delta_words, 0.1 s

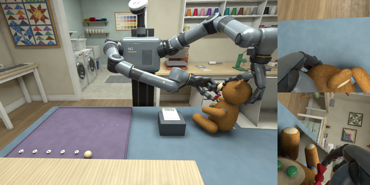R 384 306 613, 57 48 -67, 80 -13 59, 30, tips 19 20 123, 27 89 123, 6 45 64, -14 43 57. L 436 251 544, -39 80 46, -53 -60 60, 96, tips 17 15 121, 29 -104 123, 6 -106 123, -17 -97 121. Base. Camera 469, -1 42 91, 100 2 0

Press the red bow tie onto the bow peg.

R right 1 down 2 near 2 tipaway 0 close 15t507544481i495439477m500499501r500500500 L right 2 down 9 away 1 tipaway 1 close 7t501450501i497537502m500526501r502507501 B500500500
